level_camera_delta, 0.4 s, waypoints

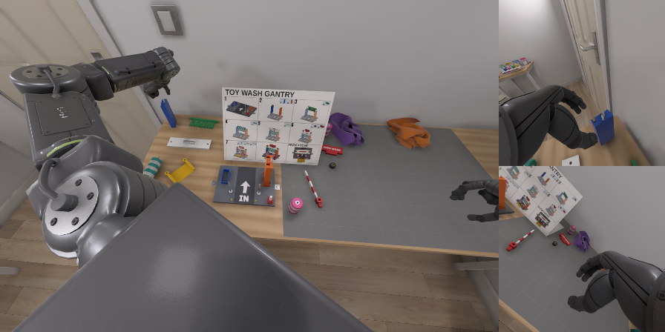R 492 365 131, 0 100 0, 2 0 100, 34, tips 13 16 104, 20 62 105, 5 62 105, -8 34 55, -18 33 50. L -372 413 643, -4 91 42, 100 2 4, 44, tips 13 -11 104, 20 -67 105, 5 -67 105, -8 -34 56, -17 -33 50. Base. Head 36 56. Camera 624, 0 83 55, 100 0 0

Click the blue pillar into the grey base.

R500500500t500500500i500500500m500500500r500500500l500500500 L471538513500487497499t500500500i500500500m500500501r500500499l499500499 B500500500
